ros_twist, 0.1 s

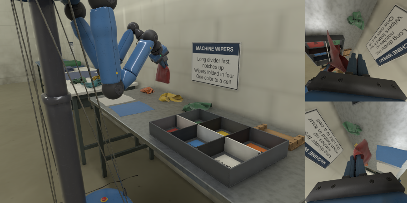R 462 -79 345, 62 36 -70, -78 14 -62, 7. L 530 79 401, 50 -50 -71, 85 15 50, 7. Base. Camera -264 -1117 512, 50 82 -29, 85 -53 -5

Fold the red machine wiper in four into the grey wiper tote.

right_twist: {linear: {x: 0.005, y: -0.006, z: 0.001}, angular: {x: 0.00, y: 0.00, z: 0.00}}
right_gripper: {position: 0.005}
left_twist: {linear: {x: -0.001, y: -0.006, z: 0.001}, angular: {x: 0.10, y: -0.01, z: 0.00}}
left_gripper: {position: 0.000}
cmd_vel: {linear: {x: 0.000, y: 0.000}, angular: {z: 0.00}}
